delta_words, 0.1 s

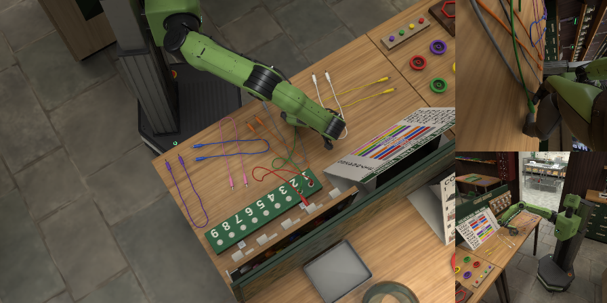R 144 1690 803, 4 71 71, -100 0 5, 10, tips 17 29 107, 18 64 107, 7 43 73, -10 40 66. Base. Camera 2512, -5 93 36, 100 6 0

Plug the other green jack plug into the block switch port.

R right 0 tipaway 0 close 1t500501500i500500500m500500500r500500501 B500500500
